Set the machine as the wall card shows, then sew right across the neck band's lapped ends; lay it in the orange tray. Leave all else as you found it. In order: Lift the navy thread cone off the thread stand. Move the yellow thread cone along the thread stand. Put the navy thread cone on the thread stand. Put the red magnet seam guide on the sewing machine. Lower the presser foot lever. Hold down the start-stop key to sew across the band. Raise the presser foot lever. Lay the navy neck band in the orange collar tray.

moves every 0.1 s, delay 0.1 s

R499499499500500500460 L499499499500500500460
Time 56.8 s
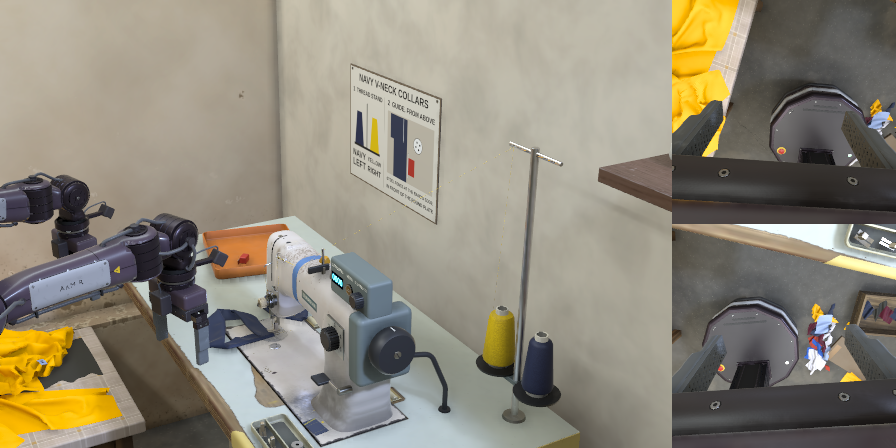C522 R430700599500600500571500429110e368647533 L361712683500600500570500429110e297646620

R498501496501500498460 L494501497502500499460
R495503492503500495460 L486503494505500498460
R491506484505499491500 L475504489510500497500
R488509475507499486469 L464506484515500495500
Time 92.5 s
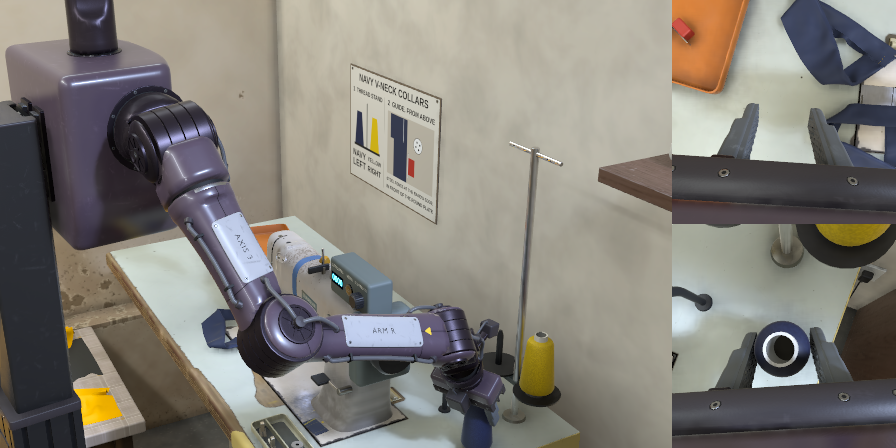C522 R561724583530586541580501440046e480645512 L432703725537591520547500412045e343647669

R501478500499502500500
R504462501500503499500
R504452501500503499500
R503448502500504500500
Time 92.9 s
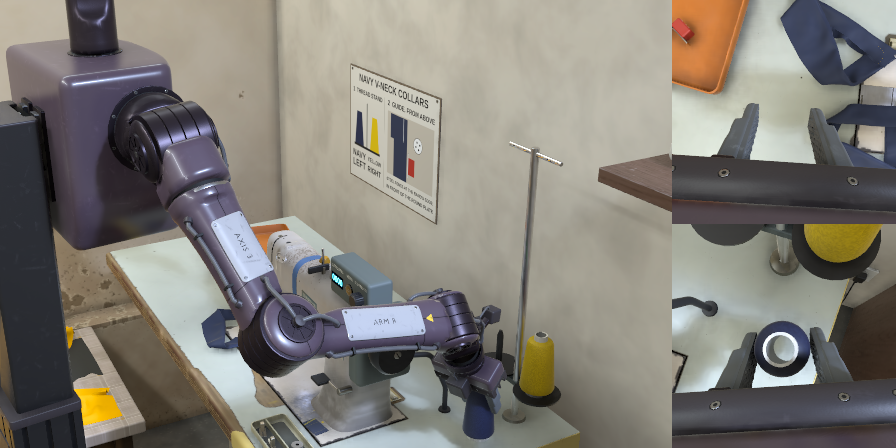C522 R562715583531587539578500438046e481643509 L432703725537591520547500412045e343647669

R504447502500505500500
R505447503500505500500
R505449504500506500500
R503460510500511500500
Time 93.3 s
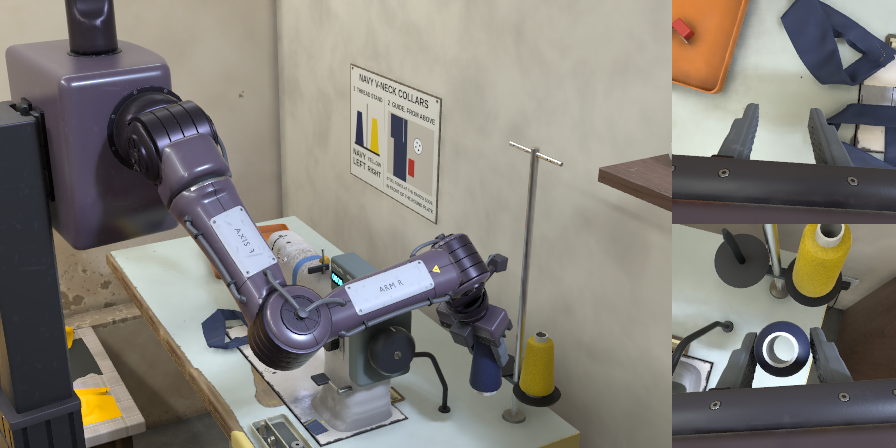C522 R564692584534587536574499432046e485639508 L432703724537591520547500412045e343647669

R503472516500515500500
R502483519500517500500
R502490519500517500500
R503494519500517500500
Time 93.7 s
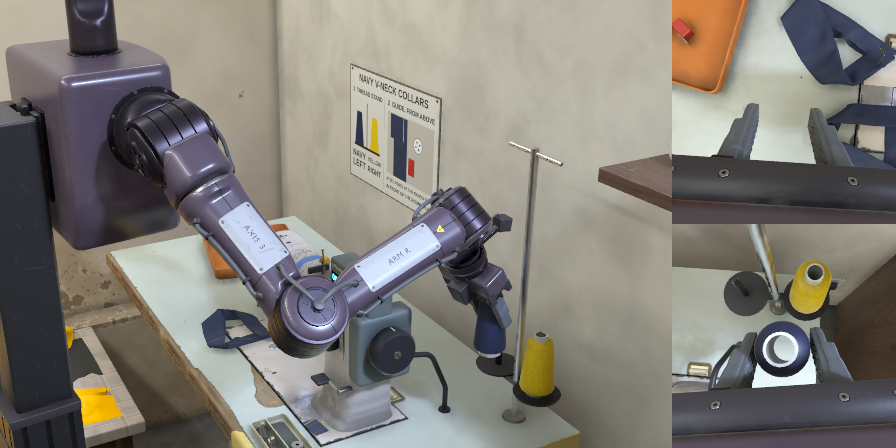C522 R565679590541587528558499418046e490639515 L432703725537591520547500412045e343647669

R504496518500518500500
R505498518501518500500
R506500519501517499500
R507501519500517499500
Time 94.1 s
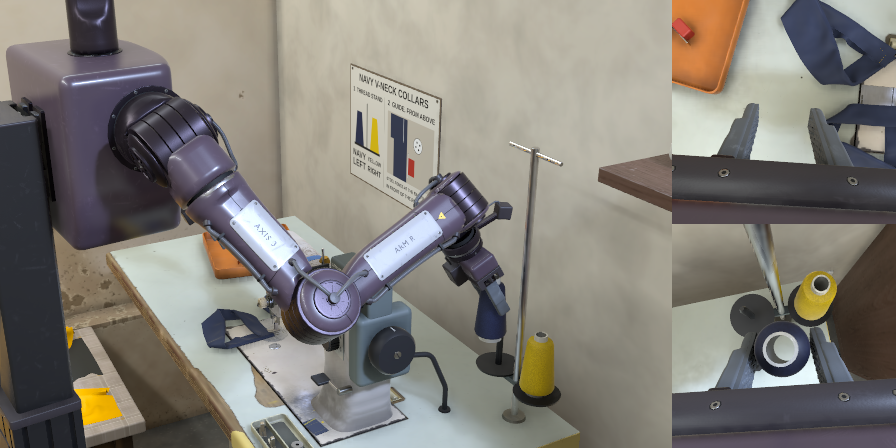C522 R568678599547587516533500406046e494642528 L432703725537591520547500412045e343647669

R508502518500517500500
R508502519500517500500
R508502519500517500500
R508502518500517499500
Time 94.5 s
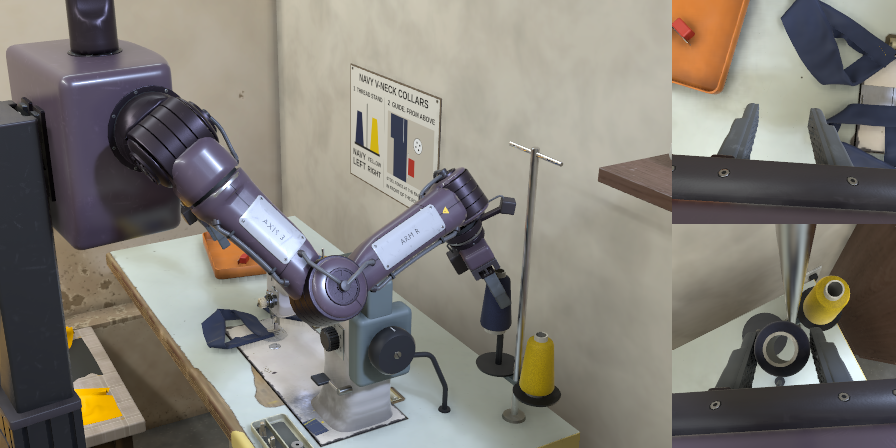C522 R572679608550587503507500400046e496642542 L432703725537591520547500412045e343647669

R508502517500516499500
R506501513500513499500
R504500508501509500500
R501499503501504500500
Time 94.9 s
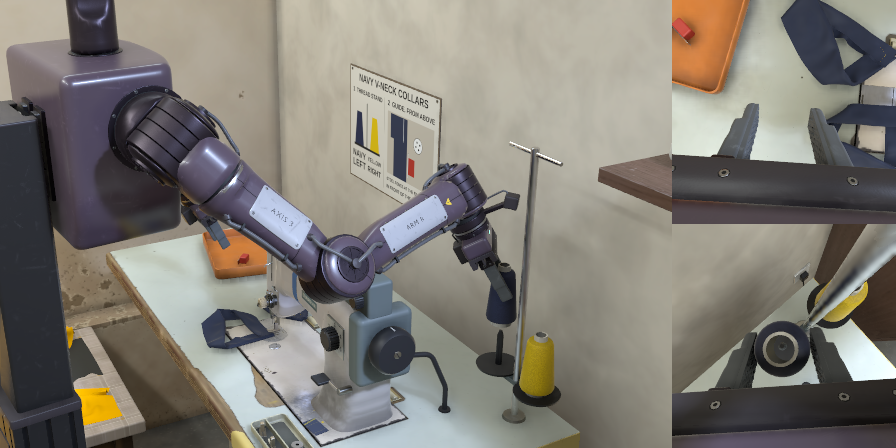C522 R576680615549586491483499401046e499639553 L432703725537591520548500412045e343647669

hold
R499499498
hold
hold
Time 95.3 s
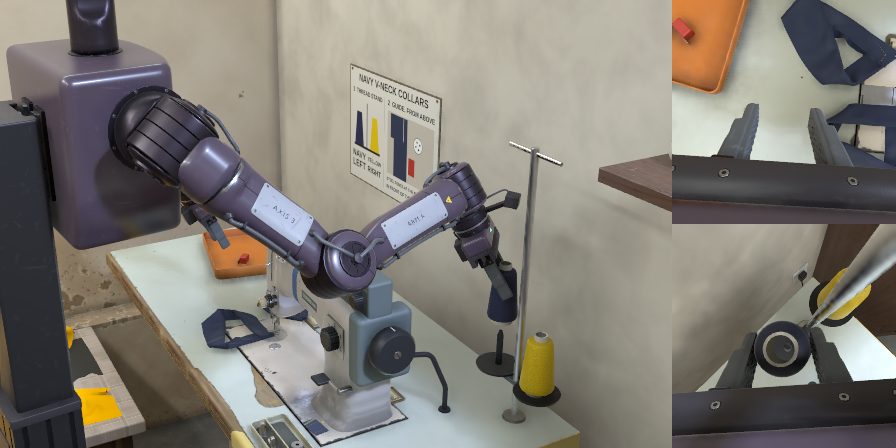C522 R576680616549586489480500402046e499638554 L432703725538591520547499412045e343647669

hold
hold
R500499498
hold
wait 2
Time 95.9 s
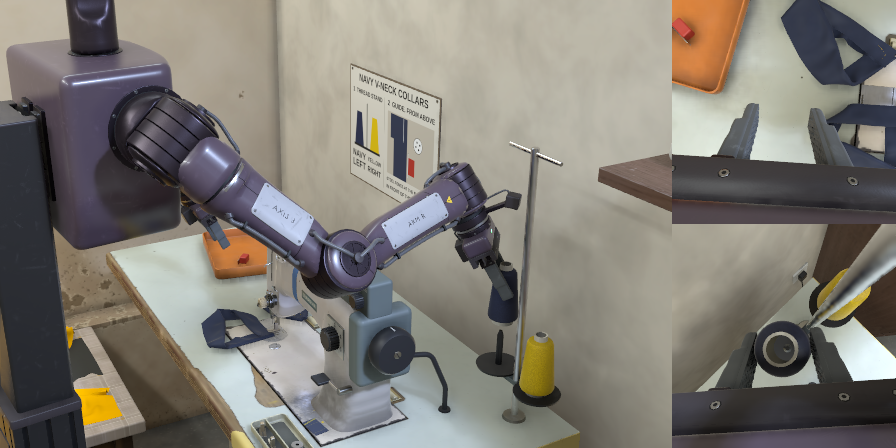C522 R576680616549587490480500402046e499638554 L432703725538591520547499412045e343647669

R499506499
R499515499
R499521498
R499523498
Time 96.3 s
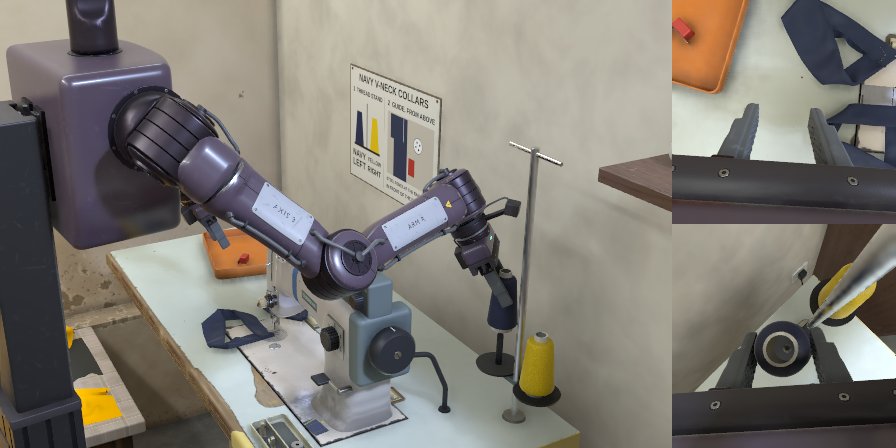C522 R576685616549587489480500402046e499638553 L432703725538591520547499412045e343647669

R499525498
R499525498
R499522499
R499519499
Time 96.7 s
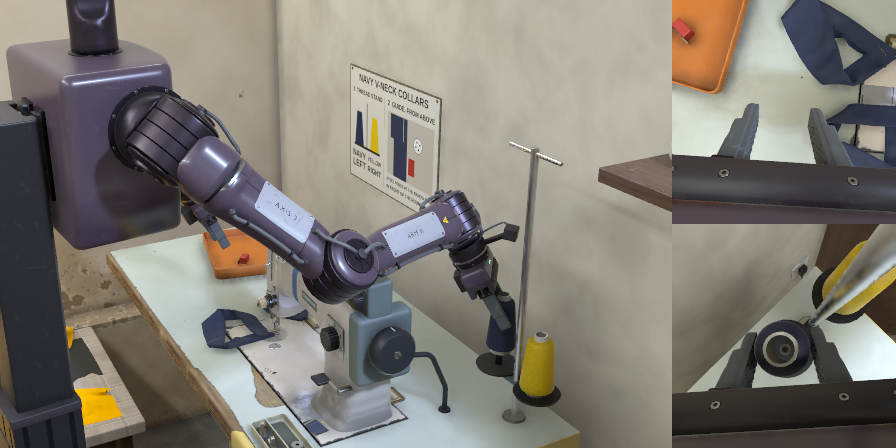C522 R576697616549587489480499402046e500638551 L432703725538591520547500412045e343647669

R499514499
R499509499
R499504499
hold
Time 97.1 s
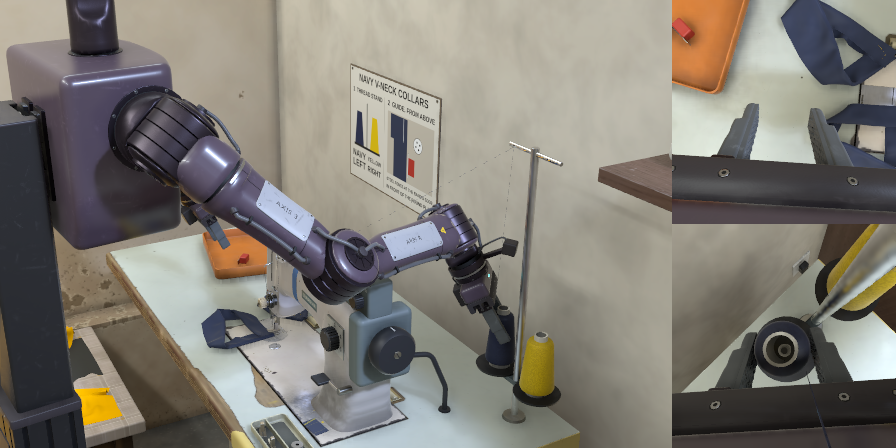C522 R576703616549586489480500402046e500638551 L432703725538591520547499412045e343647669

hold
R499500499500501500522
hold
hold
hold
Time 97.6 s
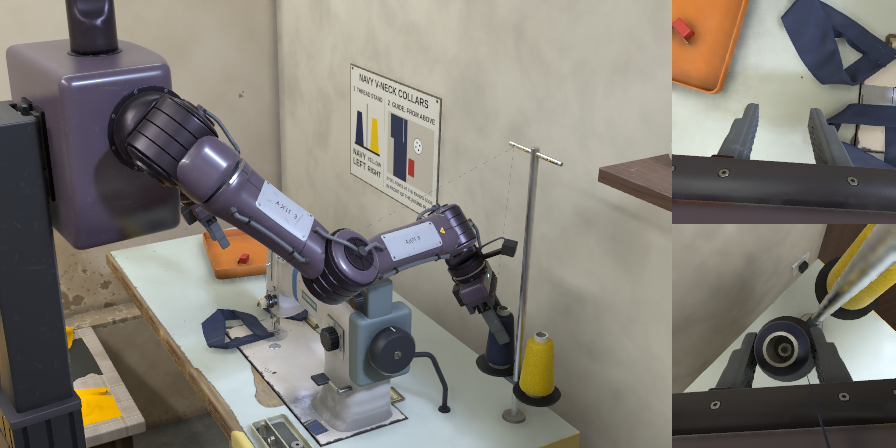C522 R576703616549586489479500402046e500638551 L432703725538591520547499412045e343647669

hold
hold
hold
hold
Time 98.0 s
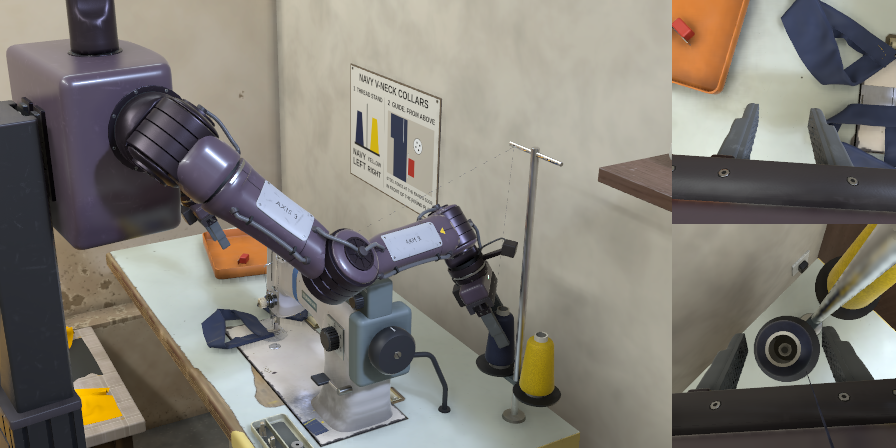C522 R576703616549586489479500402068e500638551 L432703725538591520547499412045e343647669

R497494499
R492486500e501500499
R489474501500497498500e500501494
R489461502500494494500e499502488
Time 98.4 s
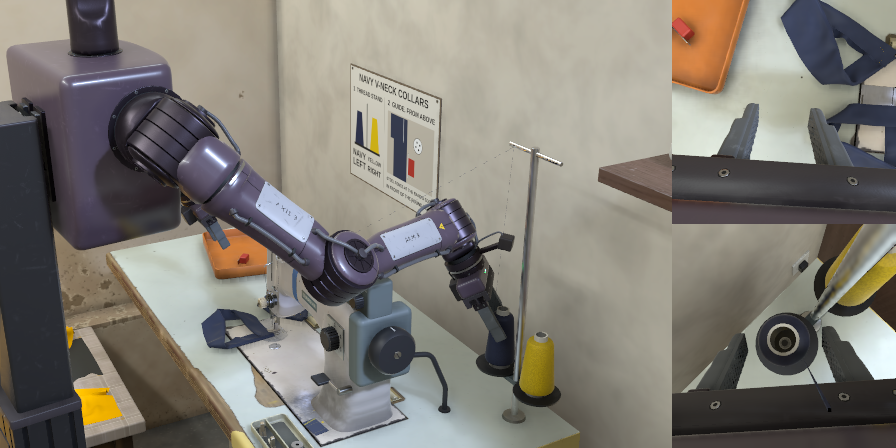C522 R574699617550586490480500402068e500638551 L432703725537591520547499412045e343647669

R492455501499491491500
R496456499499488489500
R497460497500487489500
R494463495500486491500
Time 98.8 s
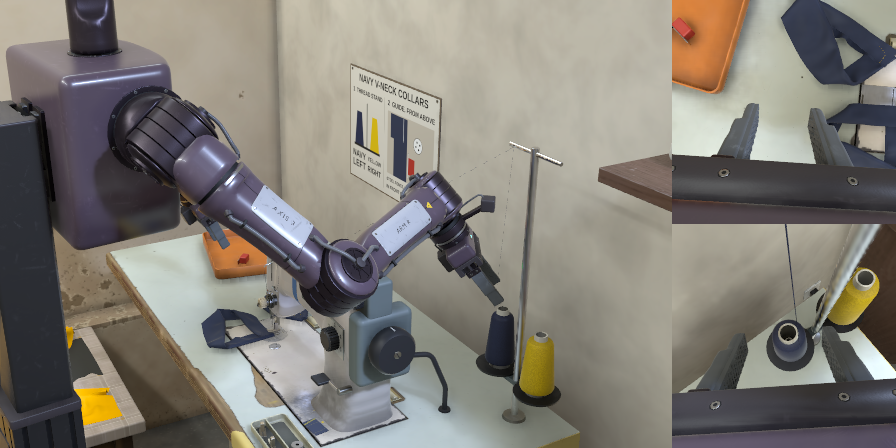C522 R571680617563578498495501400068e500639543 L432703725538591520547499412045e343647669

R489466492500485492500
R485467490501484493500e502488466
R482469488501483494500
R482470487501484494500
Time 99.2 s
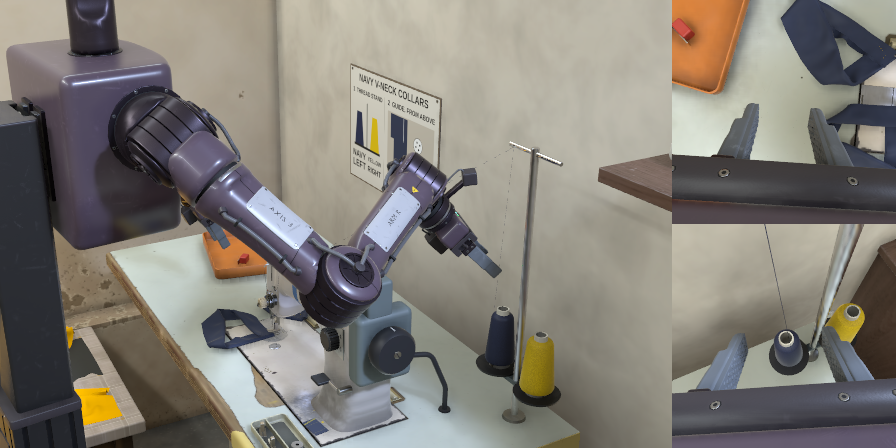C522 R566664614570570515520501402068e500635529 L432703725538591520547499412045e343647669

R484474489501486495500
R488480492501489497500
R492488495501494498500
R497496498500498499500
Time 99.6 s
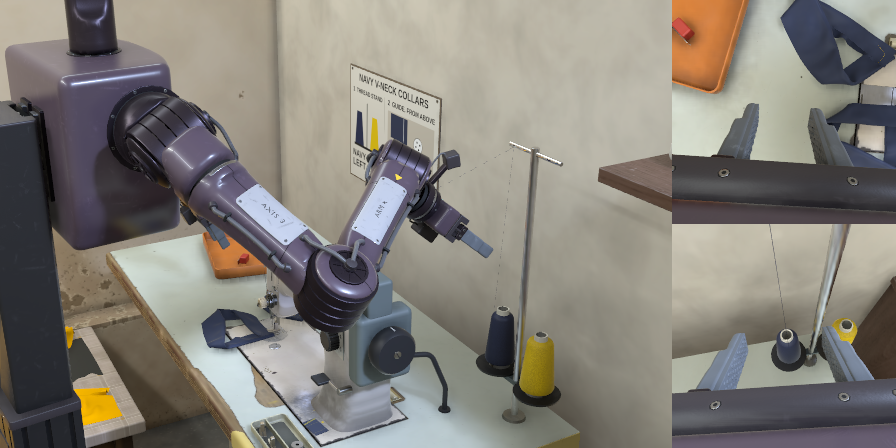C522 R560654610571565529538500408068e499629514 L432703724538591520547499412045e343647669

hold
hold
R499499499
B500503497
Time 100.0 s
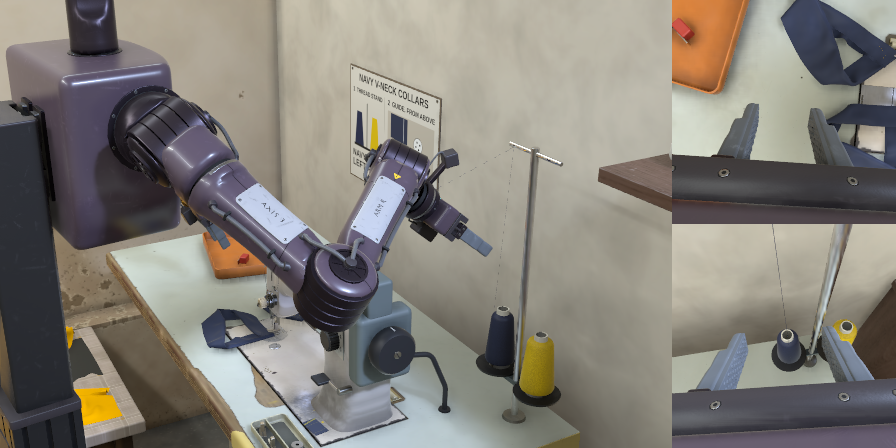C522 R559654610571564530539500408068e499628513 L432703725537591520547499412045e343647669

B500511489
B499523478
R497498502500500500500 B499535467
B500545458
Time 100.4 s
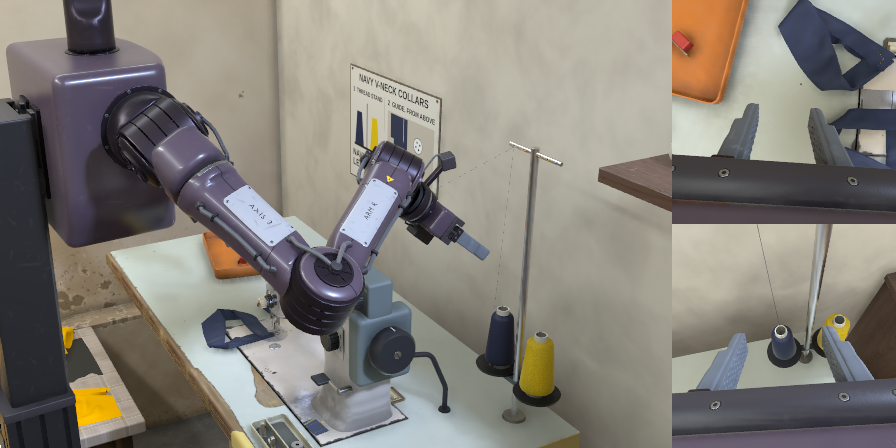C522 R557655607572564526534500406068e493628514 L436703727538591518543500410045e343647675

B501551451
B501554448
B500554447
B500552449
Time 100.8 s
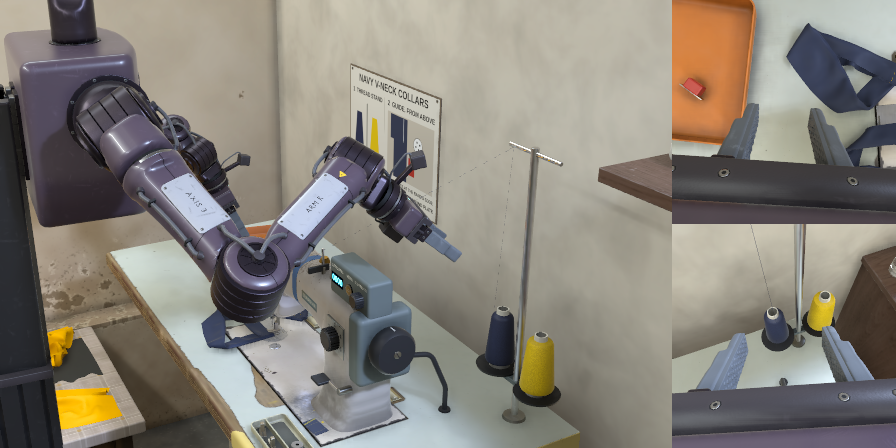C522 R546654603575564515520500402068e471628519 L444703741541591512529499404045e346647701

B500547455
B500539463
R500500498 B500529472
B500517483
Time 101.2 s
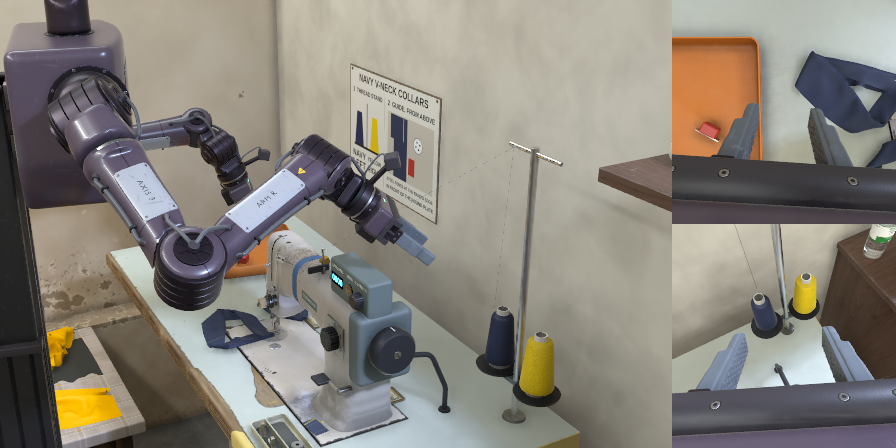C522 R537654600576564505507500400068e450628527 L454703750542591506516499401045e351647724

hold
hold
hold
hold
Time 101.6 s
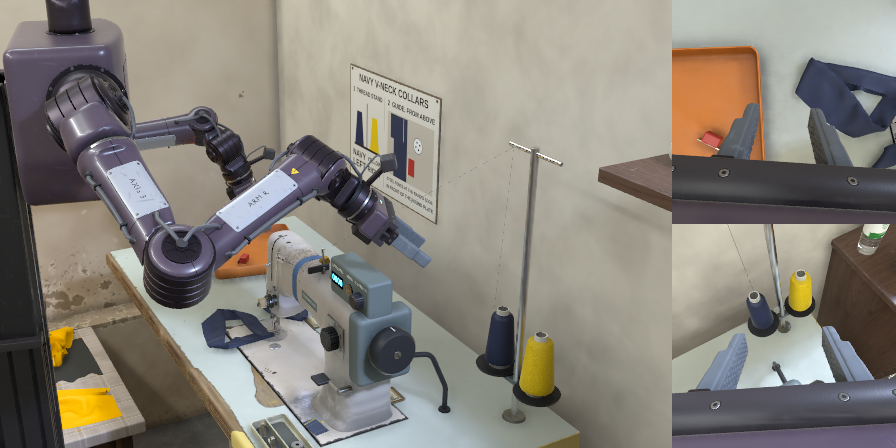C522 R536654599576564504505500400068e445627528 L456703750542591506514500401045e353647729

hold
hold
hold
hold
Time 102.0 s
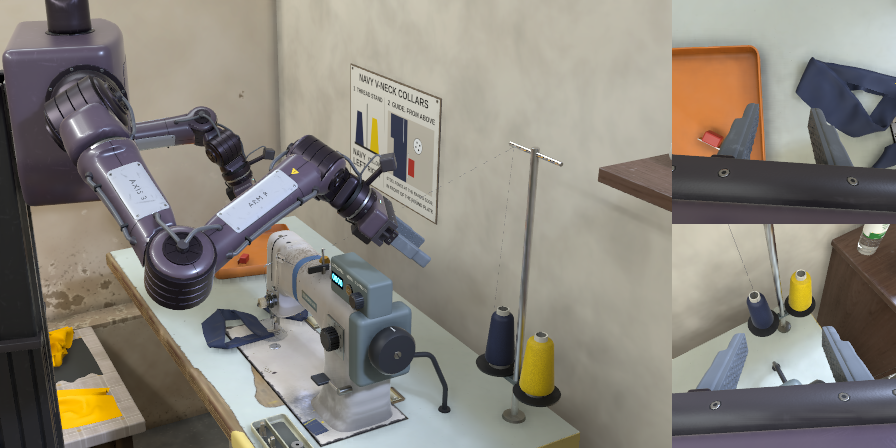C522 R536654599576564504505500400068e446628529 L456703751542591506514499401045e353647729

hold
R493499496500497500460 L497501501500497500500
R485497492500494499460 L495503504500493500500
R475496487501490499460 L493505507501488499500
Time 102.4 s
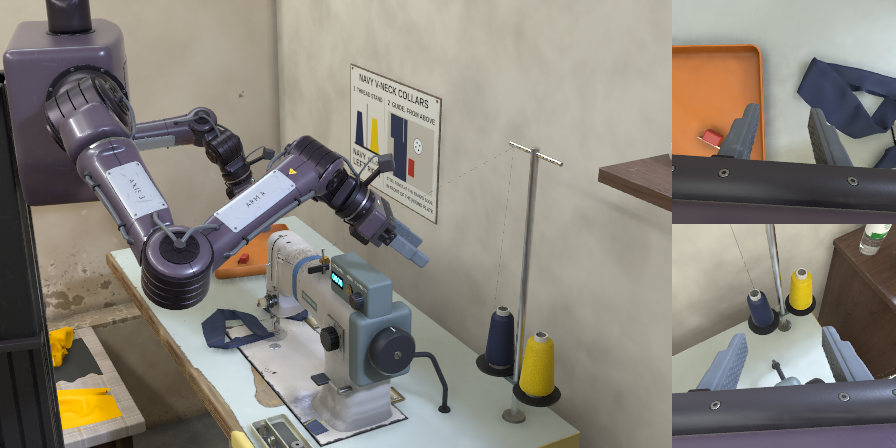C522 R534654598576564506508500400068e445627527 L455704751542591507518499402045e353647729

R469495484501487499500 L492506509501485499500
R470496484500487499500 L491507508500486500500
R474497487500488499460 L493506508500488500500
R476497490500488500460 L494506509501488499500
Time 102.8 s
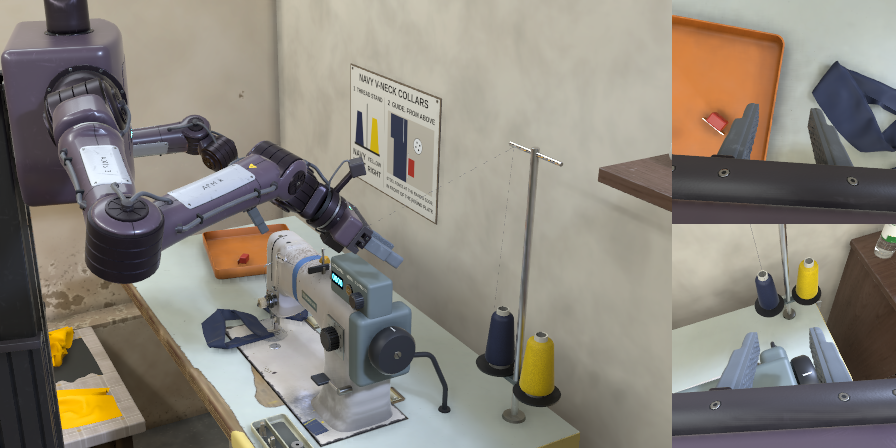C522 R522652592575563520526500403038e433609512 L452707755540590516537500407045e350648725

R476497492500488500469 L494506508501488499500
R475498492501489499500 L493506507501489500500
R475500490501489498500e487436508 L492506508501488500500
R474505491502487497500 L491507509500486499500
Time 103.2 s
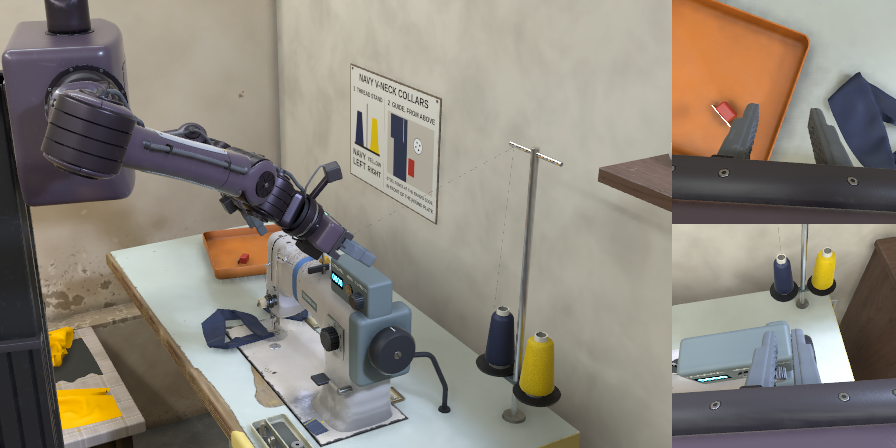C522 R511652588571562533542500409006e426574508 L450709758537590524554501416045e348649722

R474511495503486496500 L491508510500484499500
R477519502505486494500 L490508511501483499500
R482527508506486493500 L491508510501483500500
R487534513506488492500 L491508510501483500500
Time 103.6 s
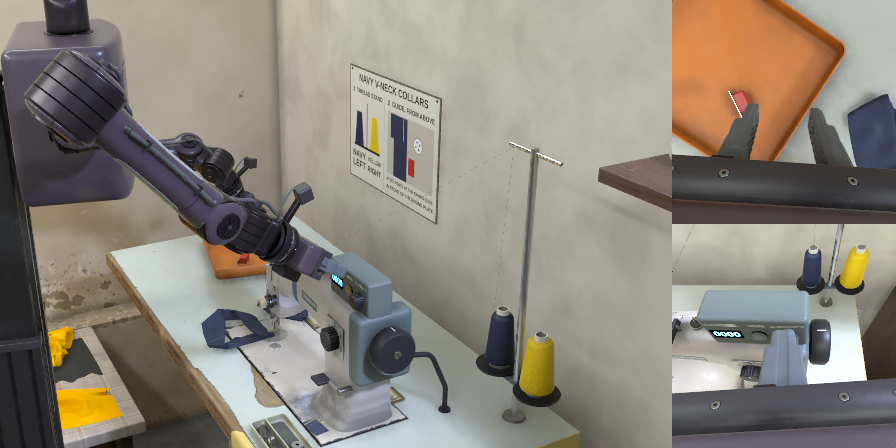C522 R501659588566555551560501420000e423564510 L446713763531589533573500431045e347650719

R490535516506490492500 L490508511501483499500
R492528514505492493500 L489509511501483499500
R494518510504495496500 L489509511501483500500
R497508505502498498500 L489508511501483500500
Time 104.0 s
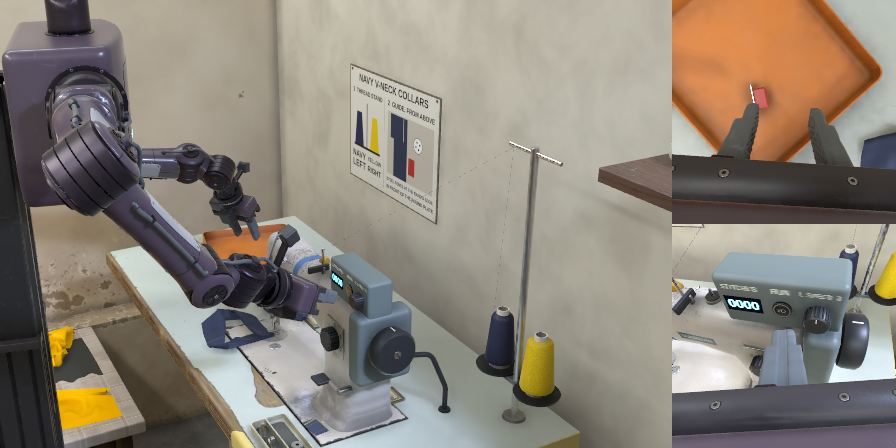C522 R497672594563543564571500430000e426584506 L442717768522589540588500453045e347651717

L490507510501484499500
L492506508501488499500
L494504505501492500500
L497501502500496500500
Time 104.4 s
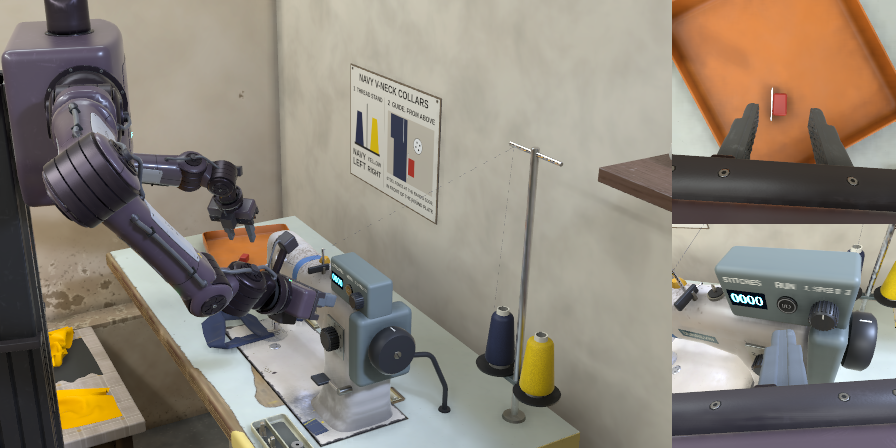C522 R497674594563542565572500430000e426588506 L438721772513588545596500473045e348651718

L499500501500499500500
hold
L499499500
hold
hold
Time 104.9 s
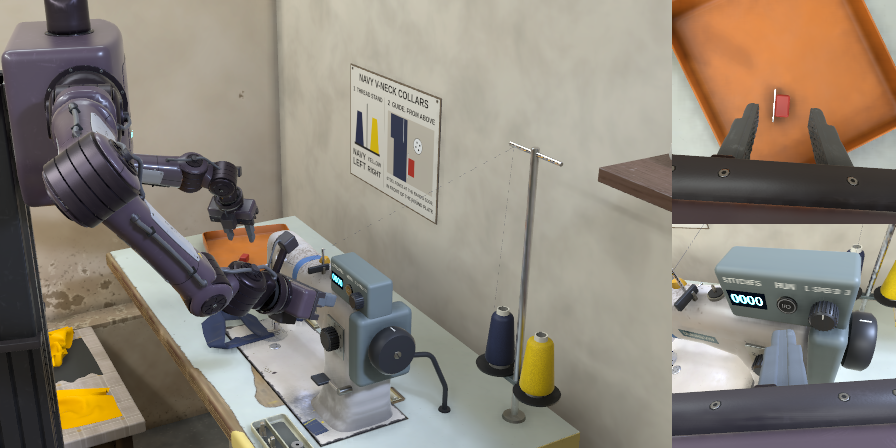C522 R497673594563542565572500430000e426588506 L438721772512588546597500475045e349652718

hold
R499499501
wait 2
L499501500
L499508502
L500516505500499500500
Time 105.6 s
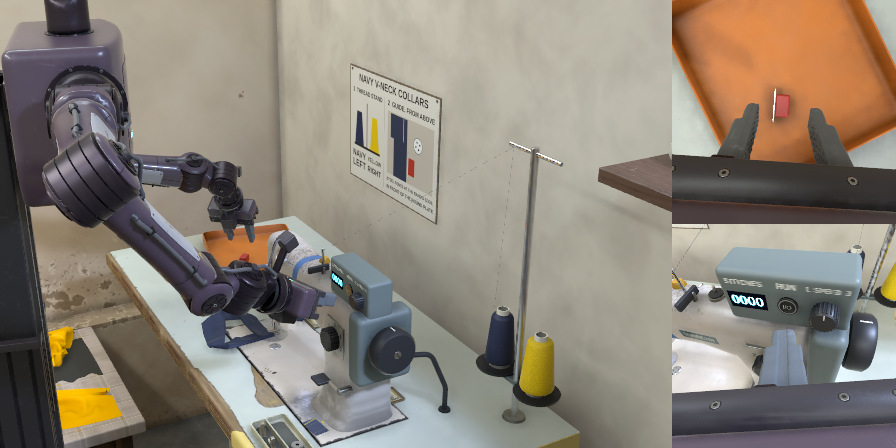C522 R497673595563542565572500430000e426588506 L438721772512588546597500475045e349651718

R499500500 L500523506
L500527506500499500500
L500524505e510500506
L500516503e507499505
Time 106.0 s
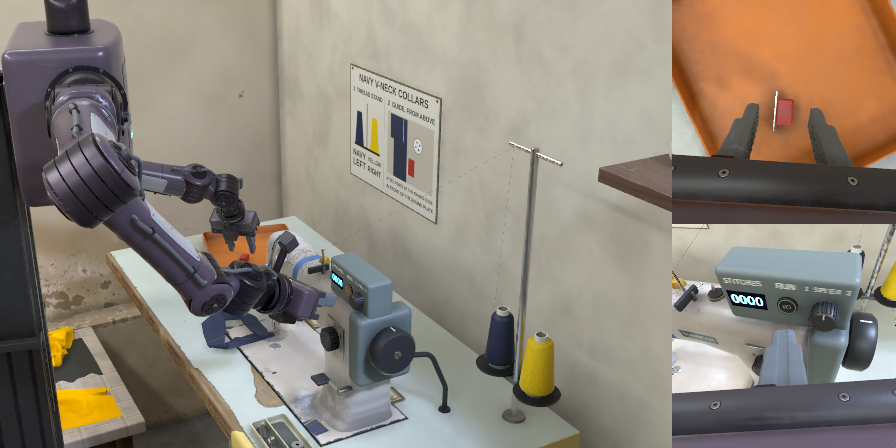C522 R497674595563542565572500430000e426588506 L438731775511588546597501476045e352652720

L499507501500500499500
hold
hold
hold
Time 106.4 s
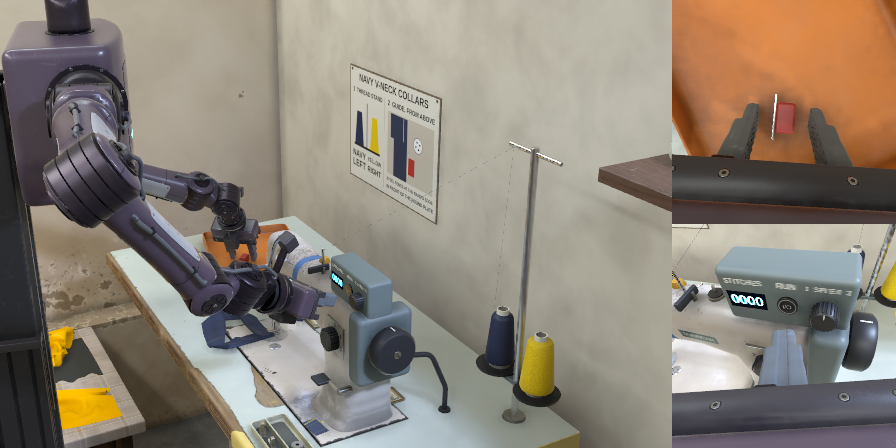C522 R497674595563542565572500430000e426588506 L438735775511588546597500476045e354652721

hold
hold
L500500500
L500501500
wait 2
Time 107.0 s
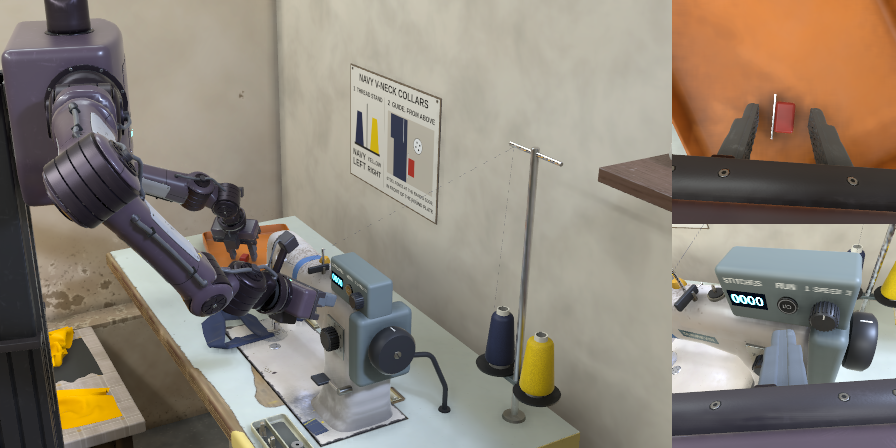C522 R497674595563542565572500430000e426588506 L438736775511588546597500476045e354652721

hold
L499499500500500500460
L499499500500500500460
L499499500500500500460
hold
L499500500500500500460
L499500500500500500472
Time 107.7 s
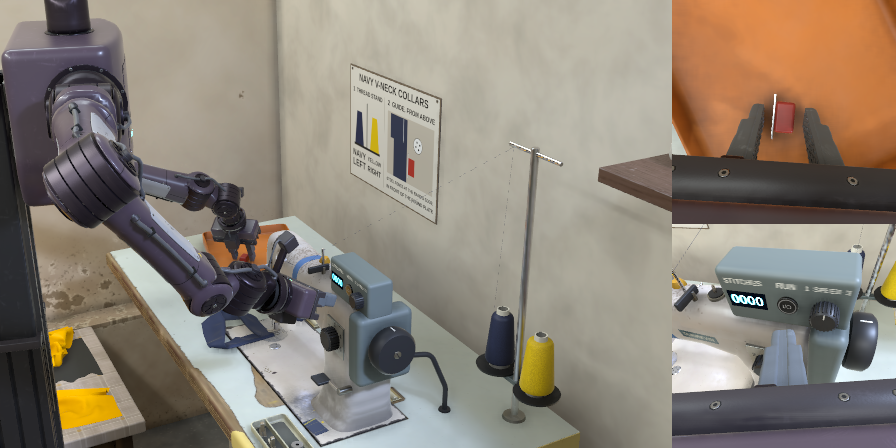C522 R497674595563542565572500430000e426588506 L438736775511588546597500476028e354652721

hold
hold
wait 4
L499490500
L499479499
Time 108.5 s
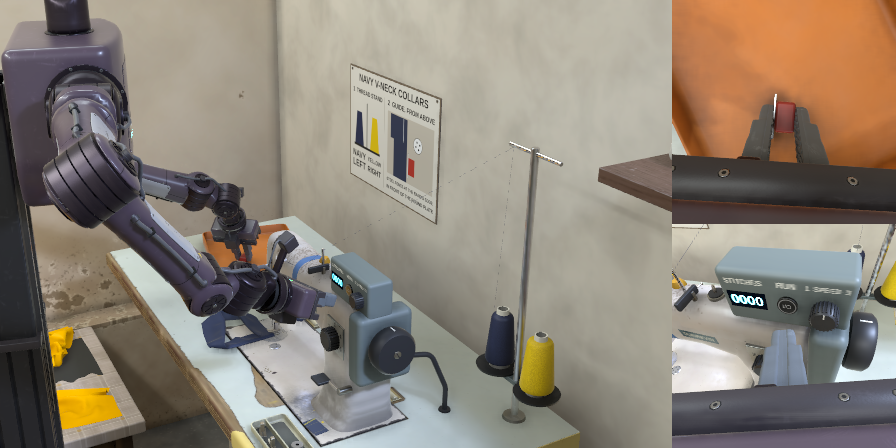C522 R497674595563542565572500430000e426588506 L438735775511588546597500476019e354652721

L500467496500501500500
L500461490500502500500
L500468475500505500500
L502480461500509500500
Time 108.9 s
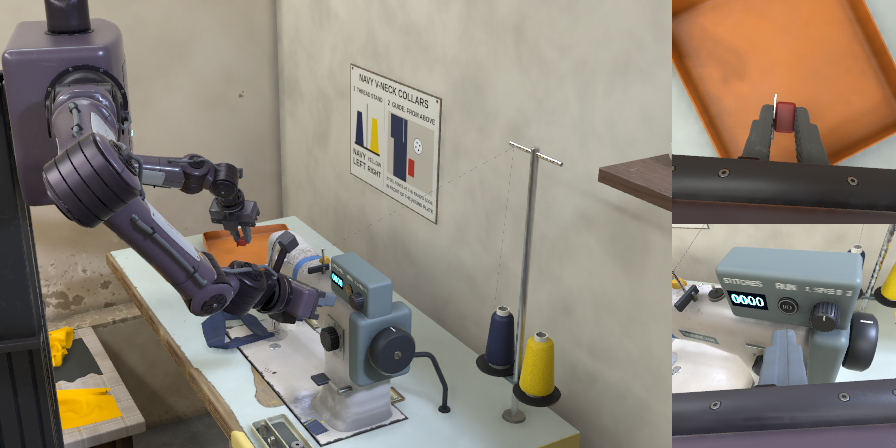C522 R497673595563542565572500430000e426588506 L439721772512588545597500474019e350651718

L502491454500510500500e483488506
L502498451500511500500
L503501450500511500500
L503502450500511500500
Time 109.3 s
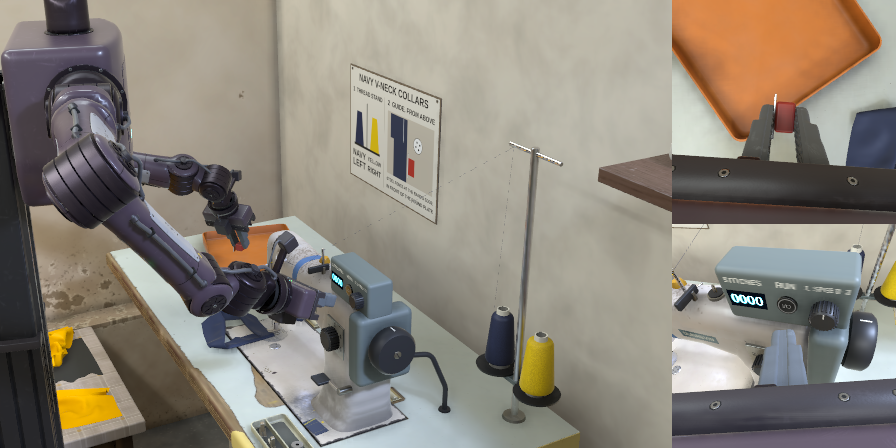C522 R497674595563542565572500430000e426588506 L440717751519588543591500459019e342646720

L503502450499511500500
L502501450499511500500
L502500449500511499500
L502501450500511499500e529491529
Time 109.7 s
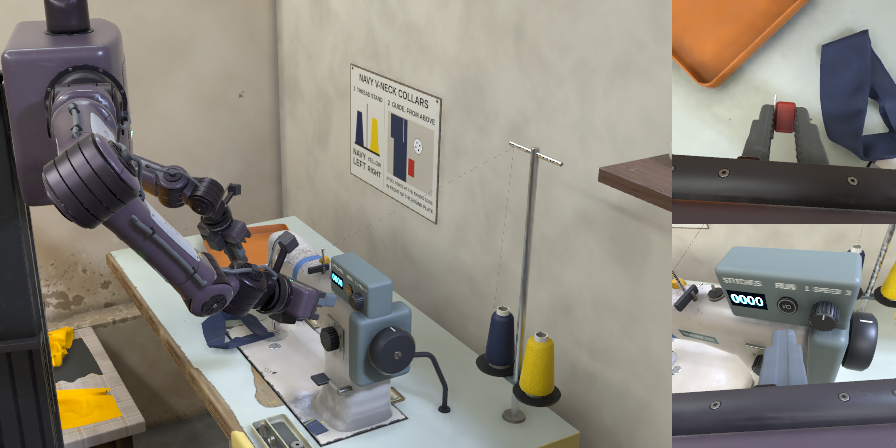C522 R497674595563542565572500430000e426588506 L441718728526588539583500444019e344641730

L502502450500511500500e534496523
L501502448499511501500e539502515
L501501448499511500500e542505510
L500501448500512500500
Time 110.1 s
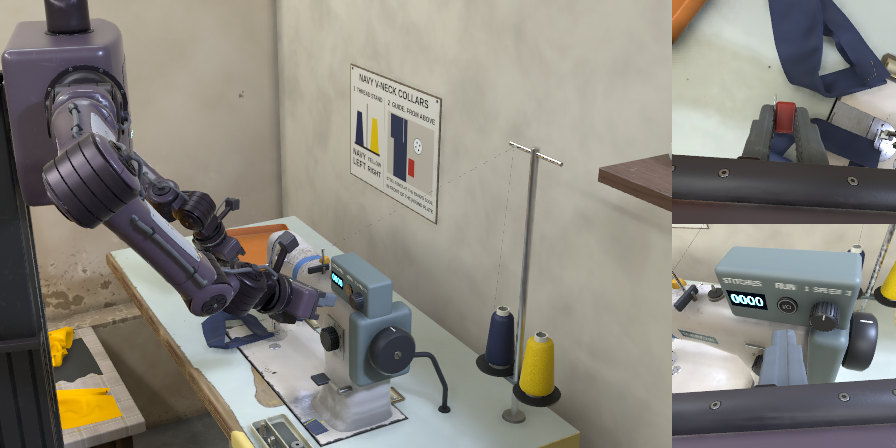C522 R497674595563542565572500430000e426588506 L442718706533588534573500431019e360638741

L500502448500512500500
L501502449500511500500
L502503449500511501500
L505505451500511501500
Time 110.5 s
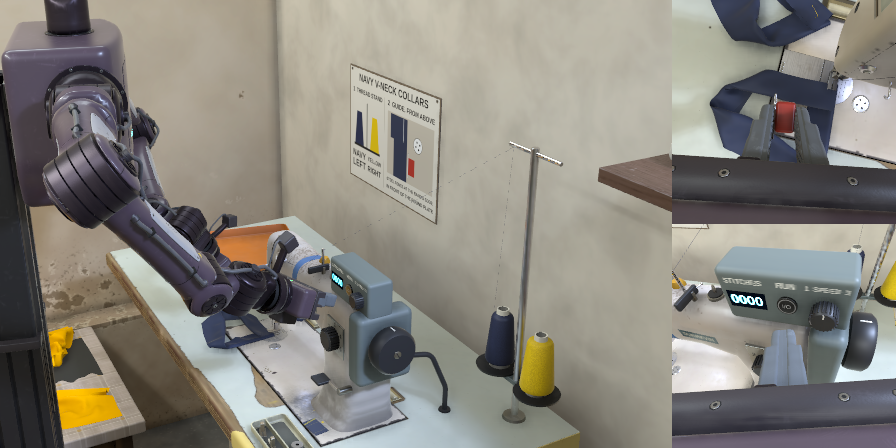C522 R497674595563542565572500430000e426588506 L444719683538588528559500420019e382642741

L513514461499508500500
L521522473499505500500
L520521486
L515516496
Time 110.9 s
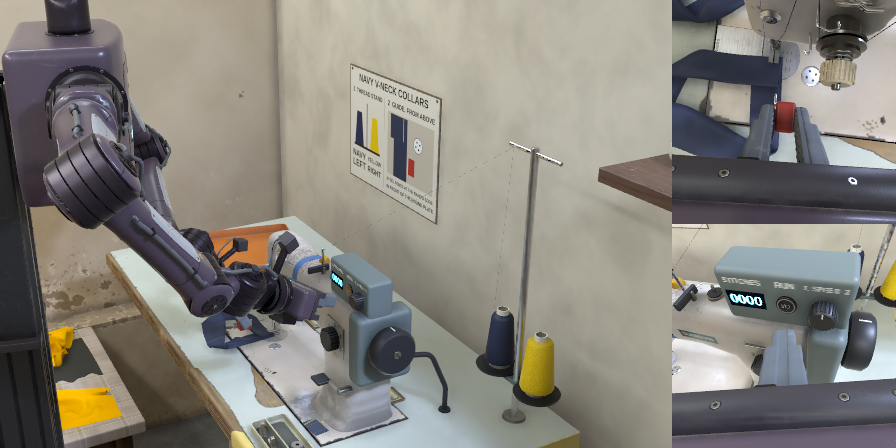C522 R497674594563542565572500430000e426588506 L451726668540588524551500414019e390650729

L507509501
L501502501
hold
hold
hold
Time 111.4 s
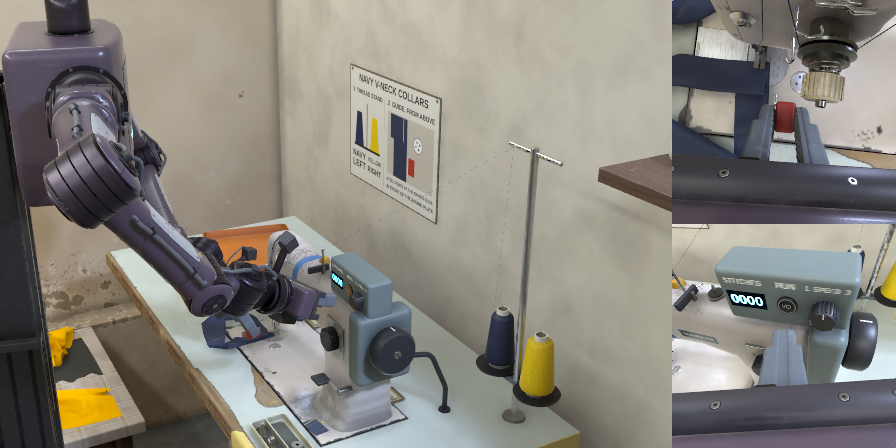C522 R497674595563542565572500430000e426588506 L454730667541588523551500414019e388653725

hold
L498506502
L496512503501501500500
L496512502e500501498
L498509501e500501498
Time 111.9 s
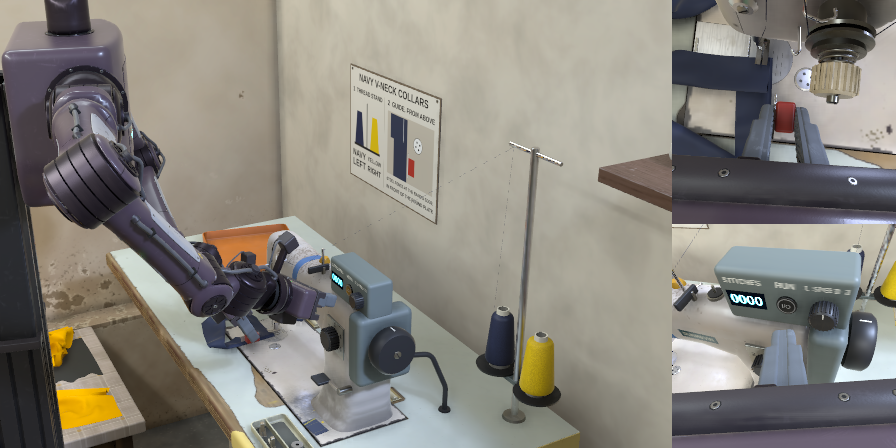C522 R497674595563542565572500430000e426588506 L453733668541588524550501413019e387654724

L499505501e498501498
Le498500499
hold
hold
hold
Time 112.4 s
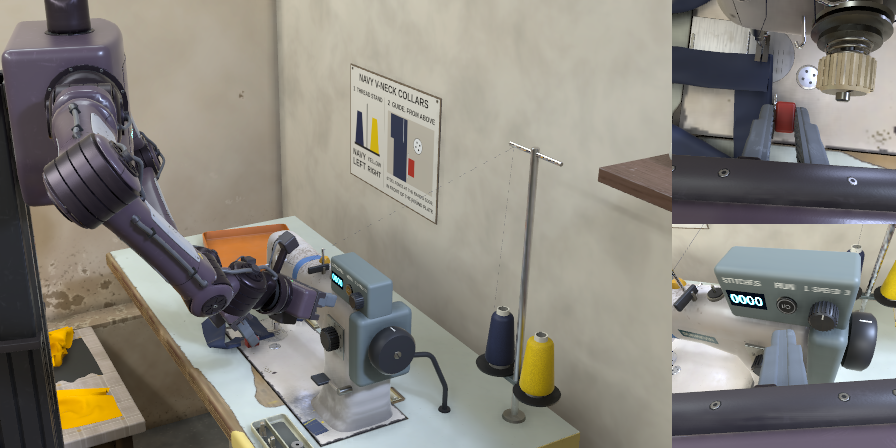C522 R497674595563542565572500430000e426588506 L453735668541588524550500413019e387654724

hold
L499499500500500500513
hold
hold
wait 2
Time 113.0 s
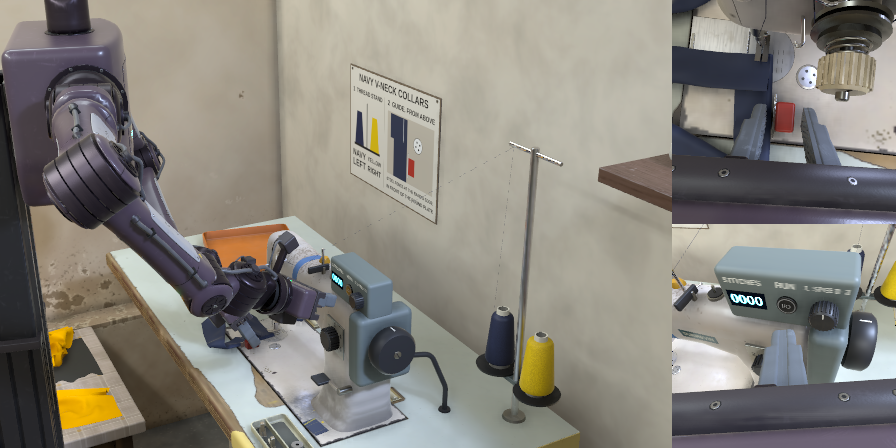C522 R497674595563542565572500430000e426588506 L453735668541588524550501413032e387654724

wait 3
L497490500
L494480500499500500500
L490473505495501501500
L486471512490503501500
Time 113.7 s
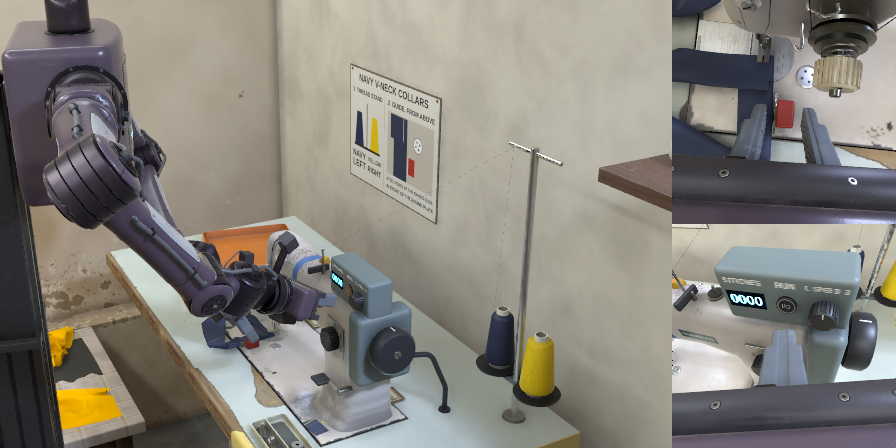C522 R497674594563542565572500430000e426588506 L452731668541588523550500413032e387652726

L486477517488504501500e442487519
L488485520488504501500e443486511
L489490521488504501500e451484506
L490490521487505501500e462483506
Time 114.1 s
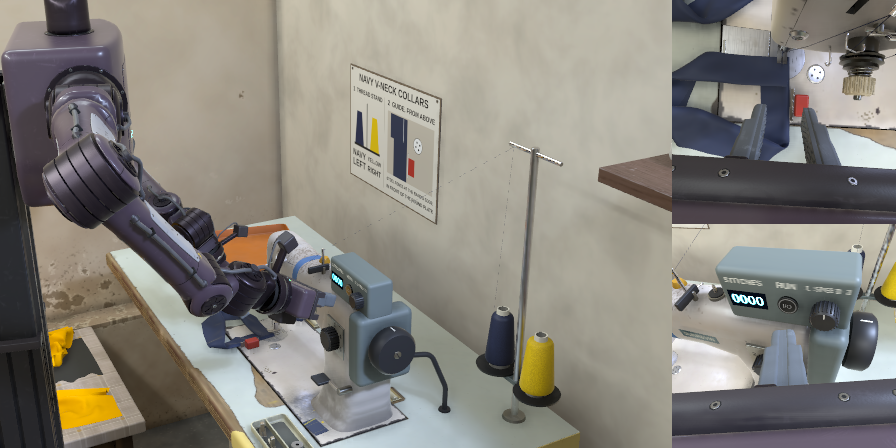C522 R497673595563542565572500430000e426588506 L447721675539592506545487412032e365647734

L491489522486505502500e474483508
L493489522485505502500
L498489522484506501500
L505489521484506501500
